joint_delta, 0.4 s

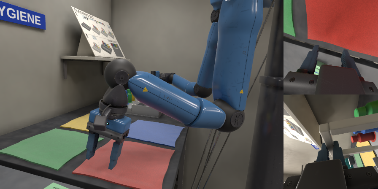R joints 50 8 93 87 -81 15, 534 -413 210, 86 51 -1, -4 4 -100, 15. L joints 32 -7 122 6 -105 -120, 378 375 63, 21 1 -98, -98 0 -21, 56. Torso joints 677. Base. Camera 149 786 312, 29 -94 -17, -95 -31 4

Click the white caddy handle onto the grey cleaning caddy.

R495524436515498431486 B500500500
